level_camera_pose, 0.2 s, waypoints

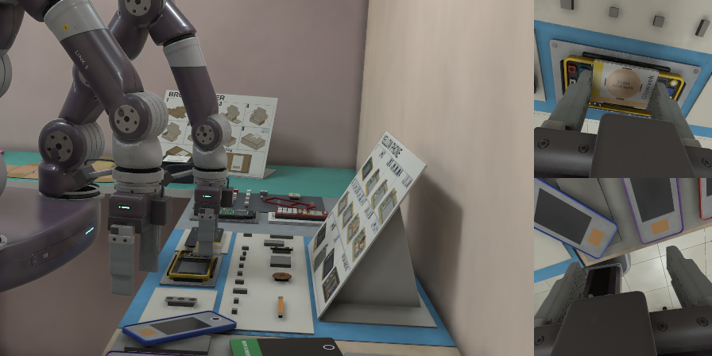R -168 333 964, 0 100 0, -18 0 -98, 94. L -97 400 1368, 0 100 3, -3 3 -100, 67. Base. Camera 455, 1 19 98, 100 -5 0
R458583491500600500482500402094 L476600592500600503497503400067 B500500500

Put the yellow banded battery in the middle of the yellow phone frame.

L470603590500600503498503400065
